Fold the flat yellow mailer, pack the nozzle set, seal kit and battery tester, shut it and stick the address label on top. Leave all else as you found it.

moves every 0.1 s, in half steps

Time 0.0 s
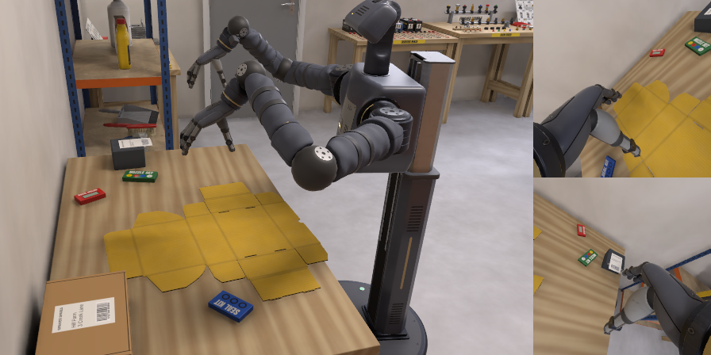C527 R450621668500600500401500490096t515488623i521606624m504606625r487607622l472604602e517619721 L465627544500600500599500510096t515512623i521394624m504394625r487393622l472396602e527609481

hold
R500494500 L500494500
R500480500e500482500 L500480500e500482500
R500464500e500464500 L500462500e500462500
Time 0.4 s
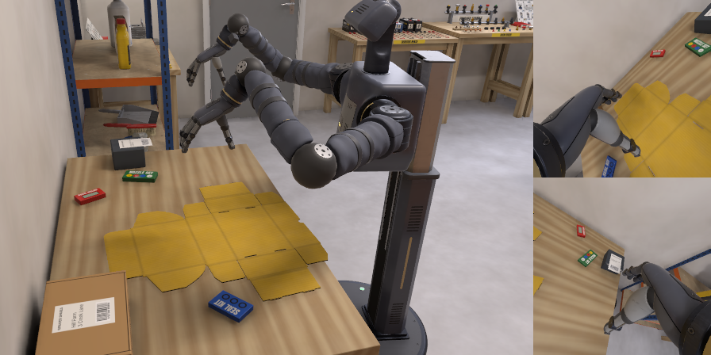C527 R450618668500600500401500490096t515488623i521606624m504606625r487607622l472604602e517618721 L464624544500600500599500510096t515512623i521394624m504394625r487393622l472396602e527608481

R503452499e500454500 L502452501e500454500
R503448499e497454498 L503448499e499454502
R500454500e498458499 L500454500e499458502
R498462499e500462500 L498462499e500462500
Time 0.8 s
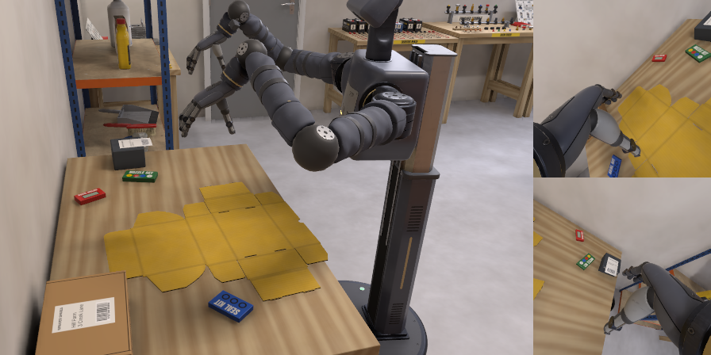C527 R451608668500600500401500490096t515488623i521606624m504606625r487607622l472604602e516608721 L465613544500600500599500510096t515512623i521394624m504394625r487393622l472396602e526598482

R500472500e505464503 L500474500e502466497
hold
hold
hold
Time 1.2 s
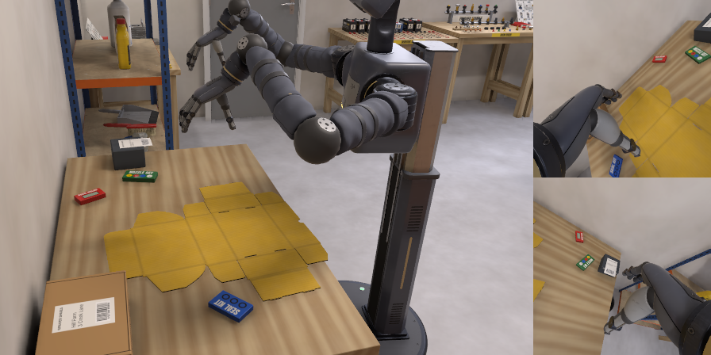C527 R451605668500600500401500490096t515488623i521606624m504606625r487607622l472604602e517603721 L465611544500600500599500510096t515512623i521394624m504394625r487393622l472396602e527594481

hold
hold
B499500502
B490500511
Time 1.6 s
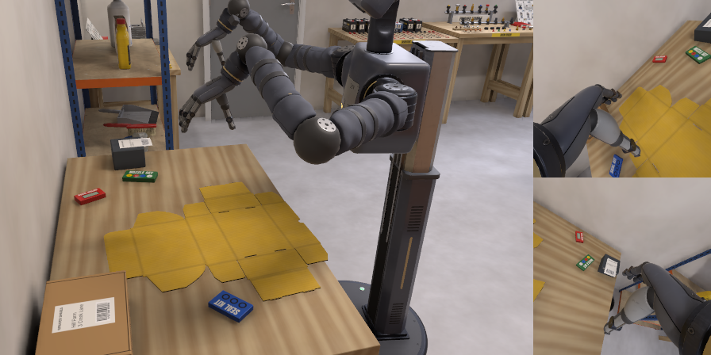C527 R450605668500600500401500490096t515488623i521606624m504606625r487607622l472604602e517603721 L465611544500600500599500510096t515512623i521394624m504394625r487393622l472396602e527594481

B475499526
R507496497 L507496497 B459498542
B449498552
R515490495 L517492496 B447498554
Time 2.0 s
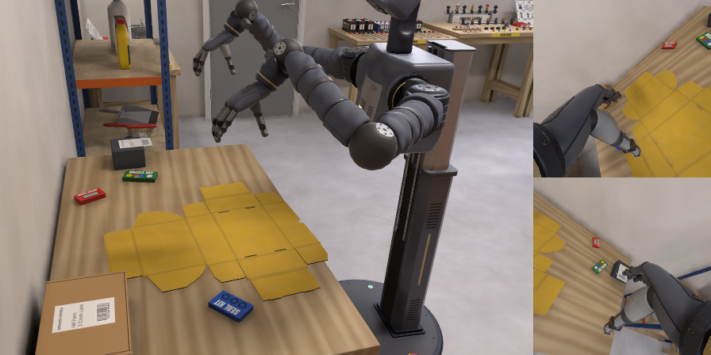C527 R458606654501600500402501479096t515488623i521606624m504606625r487607622l472604602e519603714 L486611533500600500598500521096t515512623i521394624m504394625r487393622l472396602e555594477

B451498551
B462498540
R488508504 B477499523
L490506501
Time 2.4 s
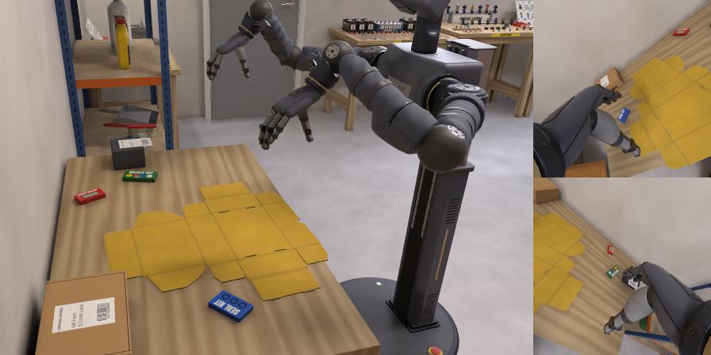C527 R471605641500600500405500467096t515488623i521606624m504606625r487607622l472604602e523603707 L514611523499600500595501533096t515512623i521394624m504394625r487393622l472396602e587594476

R493504503 L490504501
L492502502
hold
hold
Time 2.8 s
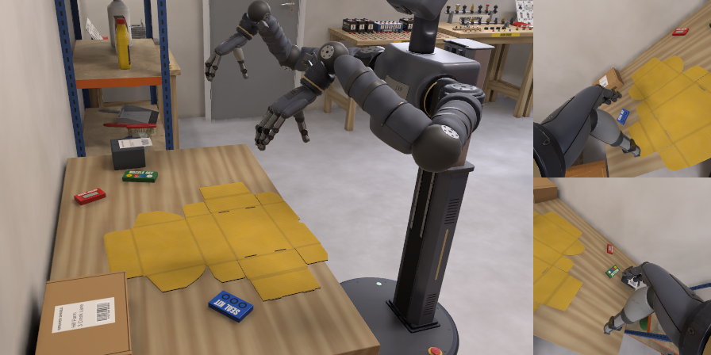C527 R470605642500600500405500468096t515488623i521606624m504606625r487607622l472604602e523603708 L512611524500600500595500532096t515512623i521394624m504394625r487393622l472396602e586594477

hold
hold
hold
R497500501
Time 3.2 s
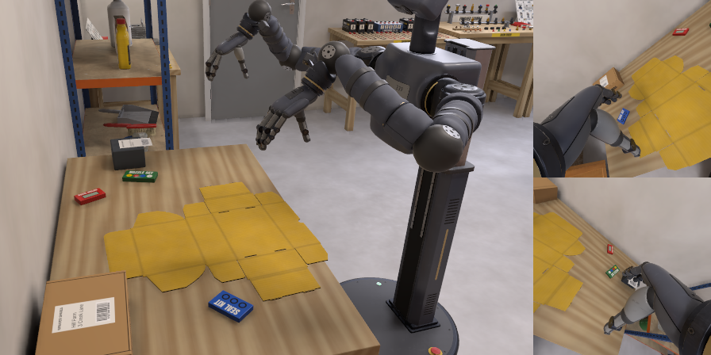C527 R470605641500600500405500468096t515488623i521606624m504606625r487607622l472604602e523603708 L512611524500600500595500532096t515512623i521394624m504394625r487393622l472396602e587594477

hold
R503498499
Li499500500m500505500r500501500
Li497500500m500529496r500518501l500505503
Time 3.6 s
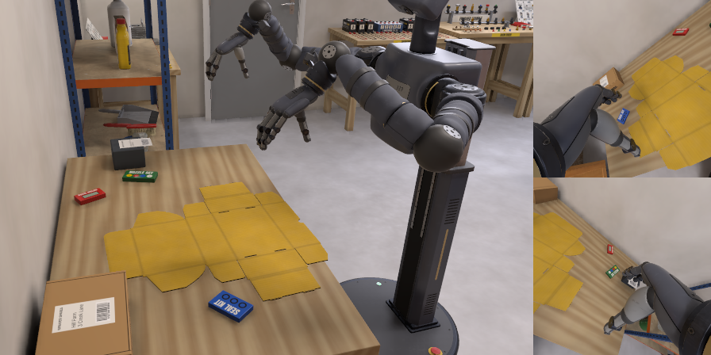C527 R470605641500600500405500468096t515488623i521606624m504606625r487607622l472604602e523603708 L512611524500600500595500532096t515512623i521394624m504395625r487393622l472396602e587594477

Li496500500m501554477r501549490l503533506
Li495500500m502554460r502563461l507560489
Lm502533454r502546449l507559461
Lm501512470r501519460l502532454
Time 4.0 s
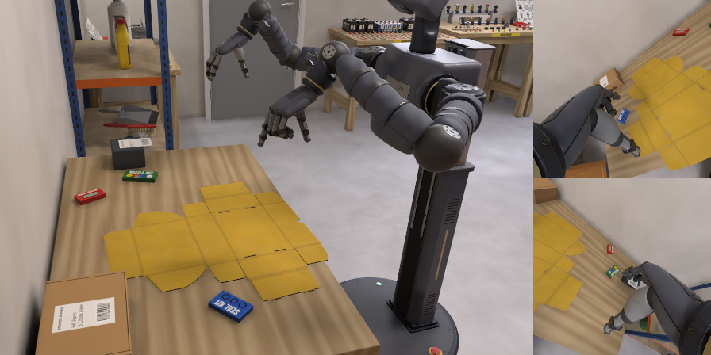C527 R470605641500600500405500468096t515488623i521606624m504606625r487607622l472604602e523603708 L512611524500600500595500532072t515512623i515395624m506455582r489459580l478461582e587594477

Lm500501488r501503479l501507468
Lm500501496l501499490
Lr501500495l501500495
Lr500500498l501500498
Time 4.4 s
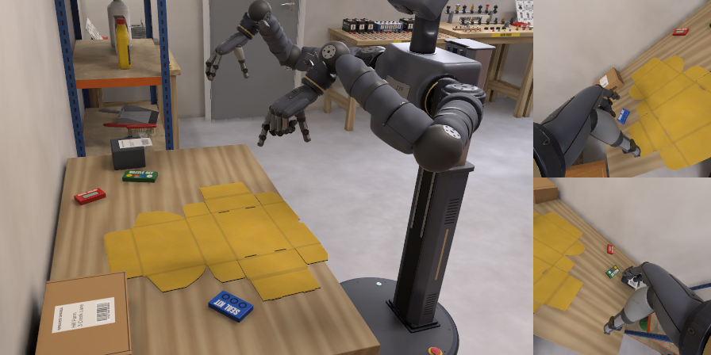C527 R470605641500600500405500468096t515488623i521606624m504606625r487607622l472604602e523603708 L512611524500600500595500532072t515512623i515395624m506456575r490460568l479461562e587594477

R500500500
Lr500500499l500500499
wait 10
Rm500498500
Ri498500500m500481499r500489501l500498501
Ri496500500m500456485r500458494l502476507
Ri495500500m502444462r502436467l506446496
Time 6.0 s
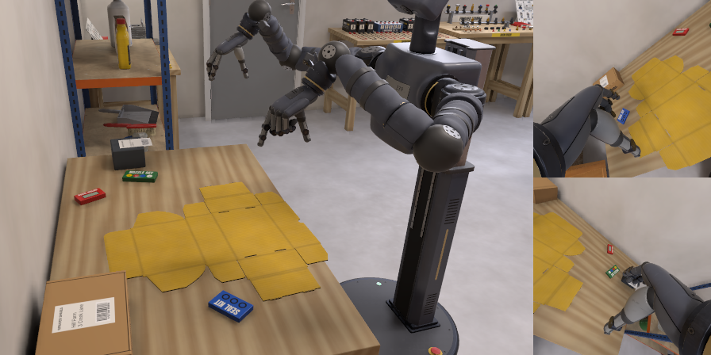C527 R470605641500600500405500468096t515488623i520606624m504596625r487601622l472603603e523603708 L512611524500600500595500532072t515512623i515395624m506457574r490460566l479461560e587594477

Ri496500500m502457456r503447447l507438468
Rm502480467r502475452l504460454
Rl502486464
Rm500498493r500500493
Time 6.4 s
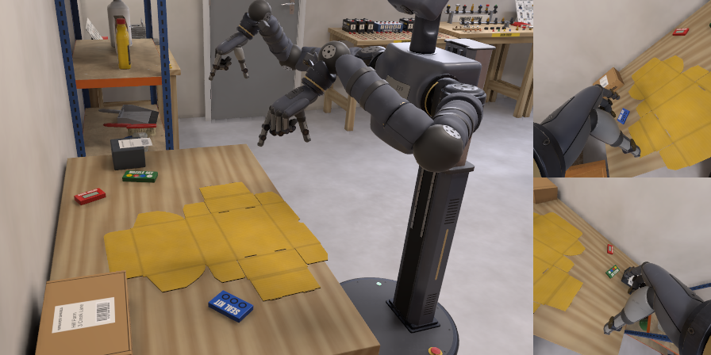C527 R470605641500600500405500468072t515488623i516605624m506544580r490540571l478538570e523603708 L512611524500600500595500532072t515512623i515395624m506457574r490460566l479461560e587594477

Rm500500495r500500498l501500497
Rl501500498
Rr500500499l501500498
hold
Rl500500498
hold
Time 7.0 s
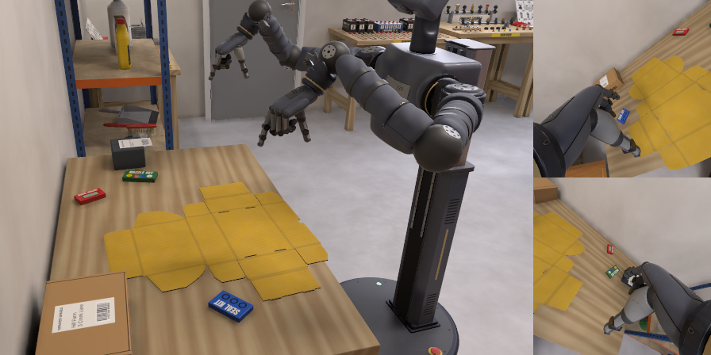C527 R470605641500600500405500468072t515488623i515605624m506544574r490540566l479538561e523603708 L512611524500600500595500532072t515512623i515395624m506457574r490460566l479461560e587594477

hold
Rl500501499
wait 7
R501502498498500499500
R503506492495500497500
R505510484493500493500
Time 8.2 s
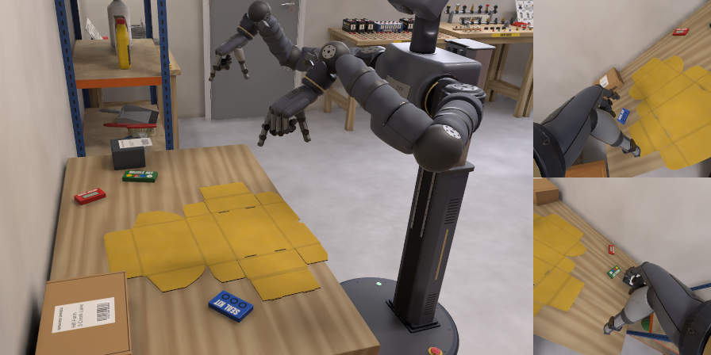C527 R470606641501600498405500468072t515488623i515605624m506544574r490540566l478539560e523604708 L512611524500600500595500532072t515512623i515395624m506457574r490460566l479461560e587594477

R509514475488498490500
R513520465482498484500e500504500
R517524459478500479500e500504500
R520524454474502474500e499508497
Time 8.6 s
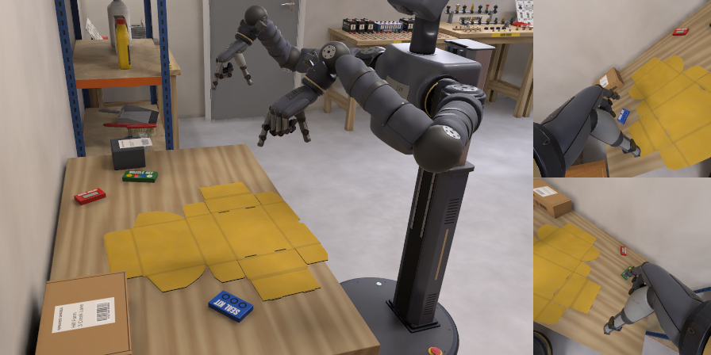C527 R474610633512598487406507466072t515488623i515605624m506544574r490540566l478539560e523605707 L512611524500600500595500532072t515512623i515395624m506457574r490460566l479461560e587594477

R525526445470504469500e497514493
R530524438464504463500e499516494
R535522434461506456500e499518494
R537516431458510450500e500518496
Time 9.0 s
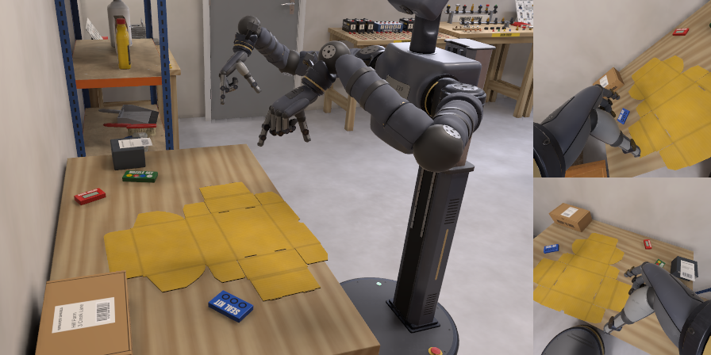C527 R482615618540582459410527466072t515488623i515605624m506544574r490540566l478539560e522608706 L512611524500600500595500532072t515512623i515395624m506457574r490460566l479461560e587594477

R540512430458514443500e500520496
R538504432458516435500e500522493
R533498433456520427500e502526494
R526488436456524420500e501528491
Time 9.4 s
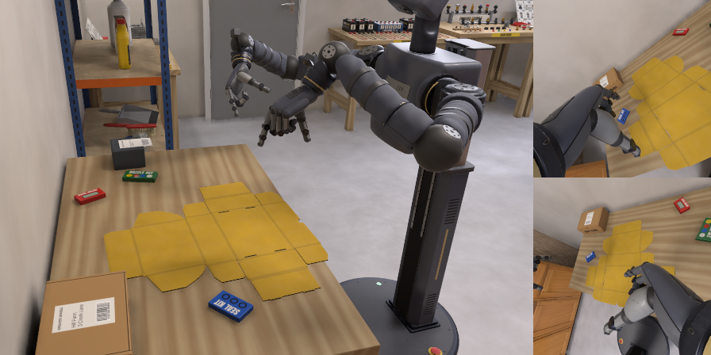C527 R490613602563538433427557464072t515488623i515605624m506544574r490540566l478539560e522613704 L512611524500600500595500532072t515512623i515395624m506457574r490460566l479461560e587594477

R515482443457526411500e503528492
R502480449460528403500e503526492
R485480457462530395500e504530490
R468484465467532389500e507534493
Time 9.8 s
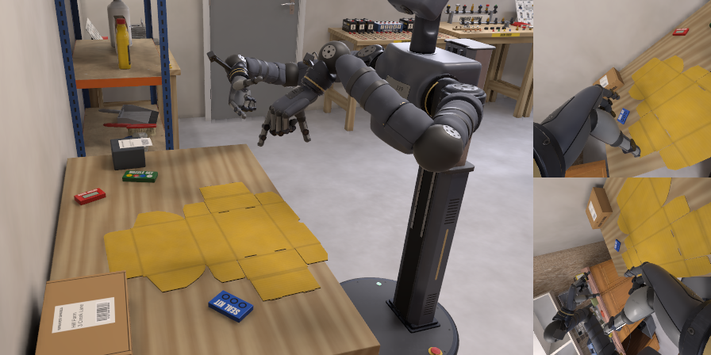C527 R489606591550472418472584454072t515488623i515605624m506544574r490540566l478539560e523619702 L512611524500600500595500532072t515512623i515395624m506457574r490460566l479461560e587594477

R449494472469532381500e508536491
R433510483470532376500e508534491
R420532492471532370500e510534492
R409556501473532367500e512534493
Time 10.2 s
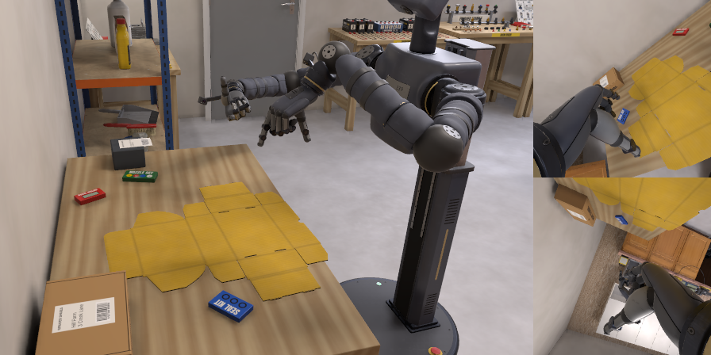C527 R471609588483437424535569436072t515488623i515605624m506544574r490540566l478539560e524626700 L512611524500600500595500532072t515512623i515395624m506457574r490460566l479461560e587594477

R409582509473530364500e512532493
R411600517474530362500
R419608522473530364500
R431598530470532367500e509514501
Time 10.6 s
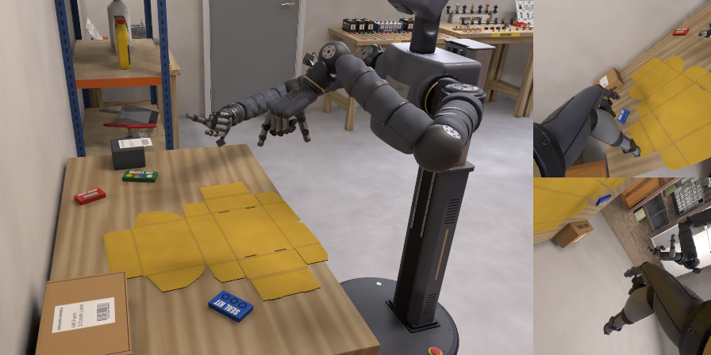C527 R450632592420477445556502417072t515488623i515605624m506544574r490540566l478539560e527632699 L512611524500600500595500532072t515512623i515395624m506457574r490460566l479461560e587594477

R444578533469534369500e505498508
R461552535469534374500e499482513
R480532532467534380500
R501524529470534386500
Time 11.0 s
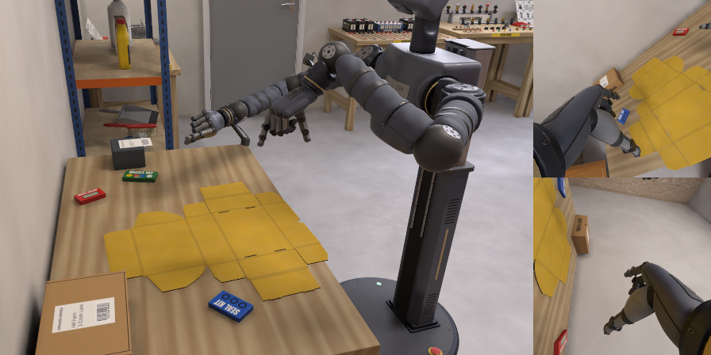C527 R443644599416538462518452414072t515488623i515605624m506544574r490540566l478539560e527629701 L512611524500600500595500532072t515512623i515395624m506457574r490460566l479461560e587594477

R518524523474532391500
R532524520477530398500
R538526515485528408500
R538528508494526420500
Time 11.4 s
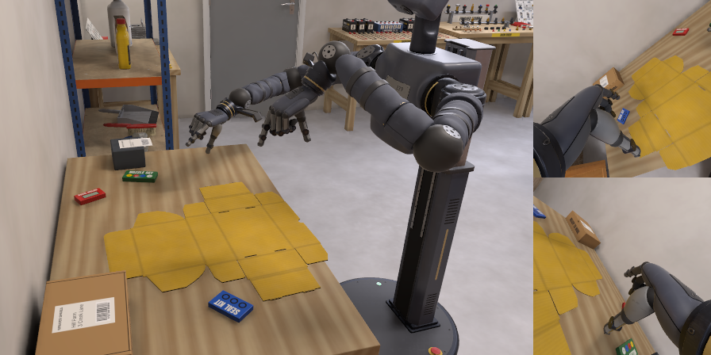C527 R451653604461586468453451426072t515488623i515605624m506544574r490540566l478539560e526623704 L512611524500600500595500532072t515512623i515395624m506457574r490460566l479461560e587594477

R531530503504524434500
R519532500513518449500
R509530496519514462500
R505528496525510471500e475504458
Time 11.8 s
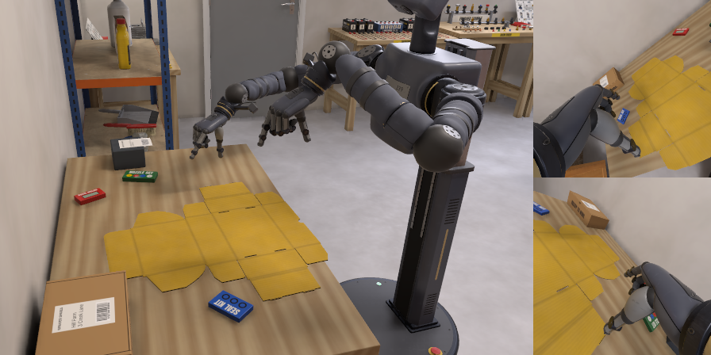C527 R456659604487597478432475430072t515488623i515605624m506544574r490540566l478539560e522622699 L512611524500600500595500532072t515512623i515395624m506457574r490460566l479461560e587594477

R503524495527508477500e476504456
R502522497525506480500e477502457
R502516497522504483500e481502459
R505514496521502485500e482504460
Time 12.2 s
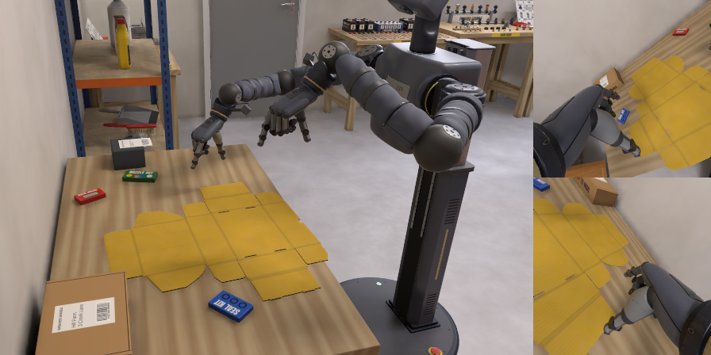C527 R457664604504600498427501432072t515488623i515605624m506544574r490540566l478539560e517623690 L512611524500600500595500532072t515512623i515395624m506457574r490460566l479461560e587594477

R505508496519502488500e485500467
R506506499516502489500e488498471
R506504499513502491500
R506502499509502494500
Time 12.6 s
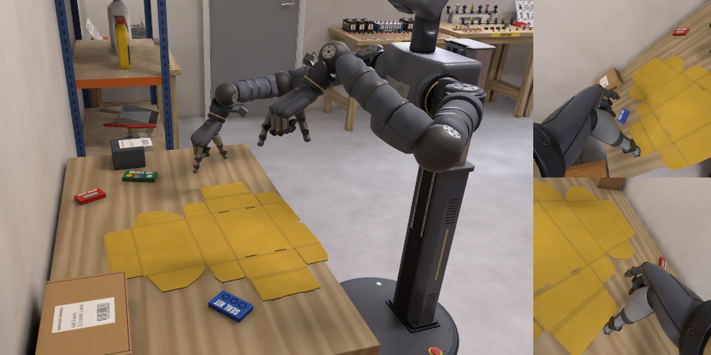C527 R459666604511599509427514434072t515488623i515605624m506544574r490540566l478539560e514622684 L512611524500600500595500532072t515512623i515395624m506457574r490460566l479461560e587594477

R503500499508502495500
R503500499
hold
hold
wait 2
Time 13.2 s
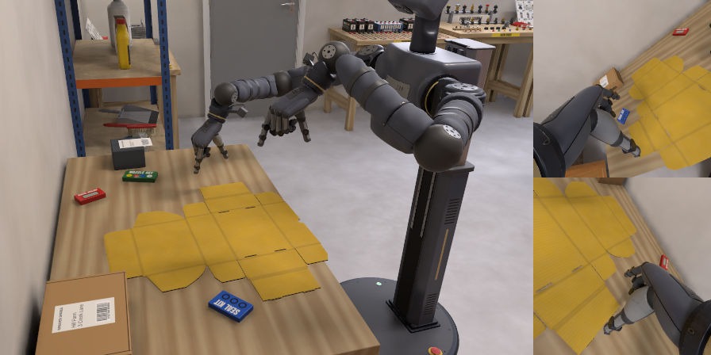C527 R459666604513599511426517434072t515488623i515605624m506544574r490540566l478539560e514622682 L512611524500600500595500532072t515512623i515395624m506457574r490460566l479461560e587594477

hold
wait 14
R498510499t500502501i500498501 L496522488501504498500t500498501i500502501
R497520498t500504501i500496501 L492544476500508496500t500496501i500504501
R497526498501500498500i500492502 L490562467502508494500i500508502
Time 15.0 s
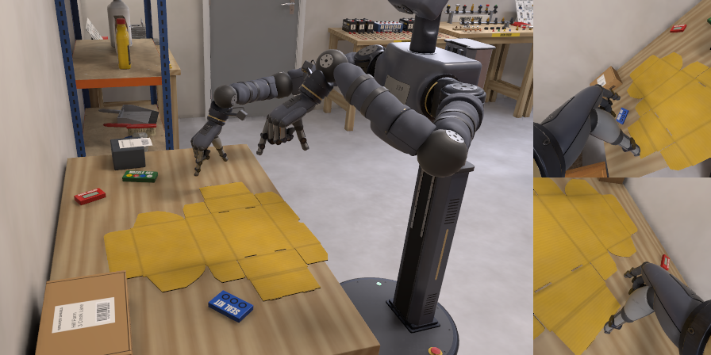C527 R459668604513599511426517434067t515490624i515601625m506544574r490540566l478539560e514623682 L511617520502600500596498529068t515510624i515398625m506457574r490460566l479461560e589596476

R495524497t500511502i500485503m500500498r500501498l501500498 L488564466502510494500t500491503i500514503m500500498r500499498l500499498
R495524497t500504501i499500500m501500500r500501500l501500500 L489566465502510494500t500496501i500504501m500499500r500499500l500499500
R496526500t500512503i500496501m500500498r500501498l500500498 L488566466500510496500t500490502i500509501m500500499r500500499l500500499
R497526501t500499500i500510498m500500501r500500501l500500501 L488566466500510496500t500501499i500497499m500500501r500500501l501500501
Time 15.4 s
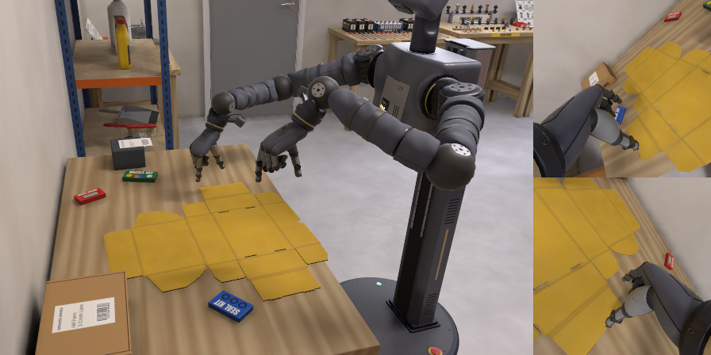C527 R458674604513598512427518434054t515499626i515593627m506544573r490541565l479539559e514625680 L509631513506600501597494522055t515502626i515408627m506456573r490460565l478461559e593603474

R496524500t500499499i500504498 L488566466500510496500t499500500i500499500
R495524497 L489566465502510494500t500490501i500509501m500500499r500500499l500500499
R497524498t500502499i500497499m500500501 L489566465502510494500t500498499i500502499m500500501r500500501l500500501
R497524498 L486566465502510494500t500500499i500499499
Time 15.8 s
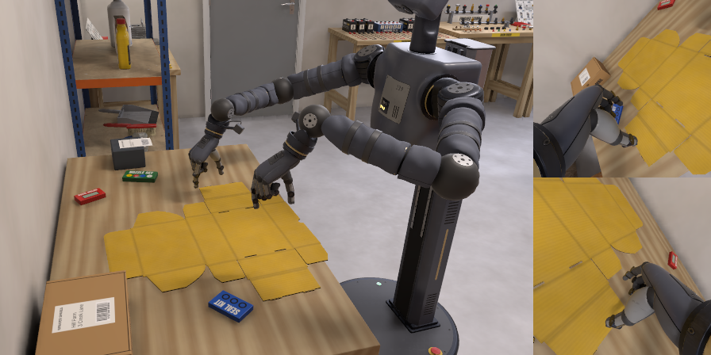C527 R457679603513598512427518434056t515498625i515595626m506543574r490540566l479539560e515627679 L506645506511599501598489514048t515497626i515412627m506457574r490460565l479461559e596608473

R496524500t500504500i500495500 L488568466500510496500t500501498i500495498e504514500
R496524500t500503500i500496499 L488568466500510496500i500502497
R496524500t500503499i500496497 L486572465500510496500t500497499i500504498
R497524498t500503498i500495493 L485582467502510494500t500496497i500505494
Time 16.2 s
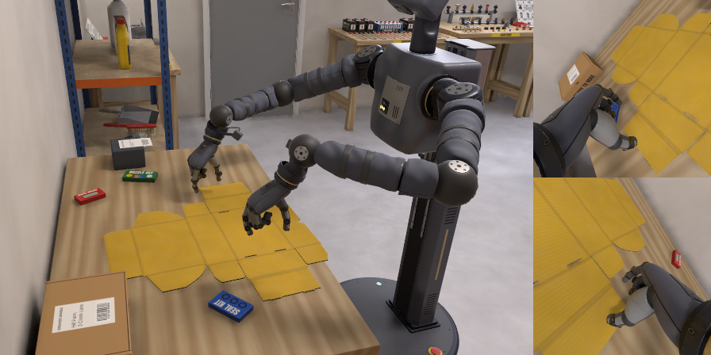C527 R456683603513598512427518434049t516502625i515589625m506543574r490540566l479539560e515629678 L504658499515599501599485508048t515497624i515411624m506457575r490460566l479461560e597612474

R497524498t500504496i500496494 L483592470500508496500t500492496i500505498
R497516498t500506495i500497498 L483598478499506497500t500487500i500511500m500500498r500500498l500500498
Rt500510500i500492501m500500498r500500498l500500498 L484596488t500501499i500500497m500500499r499500500l500500499
Rt499499499i499500499m500501500r500499500l501500500 L485582493t500501497i500498498m500499500
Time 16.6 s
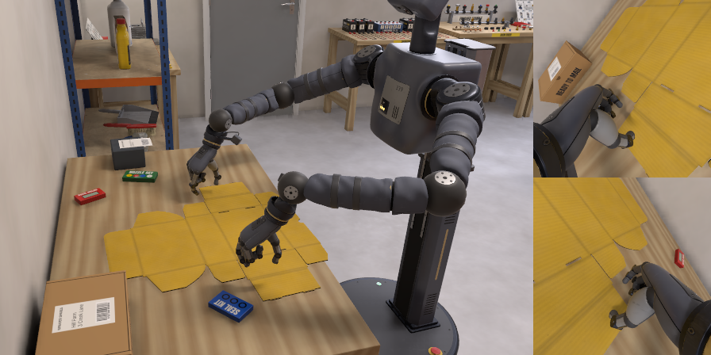C527 R455687603513598512427518434040t516509620i515584620m506543574r490540566l479539560e515631677 L500679494518598501598482503035t515488623i515420622m506457573r490460565l479461559e594619477

Rt500500498i500501500m500500501r500499500 L490562496t500496501i500504499m500500499r500500499
Rt500505497i500497499m500500499r500500499l500500499 L494532498t500503499i500498499m500500501r500500501l500500501
Rt500500497i500502499m500499500r500501500l500500501 L498510499t500500499i500500499
Lt500494497i500504499m500500499r500500499l501500499
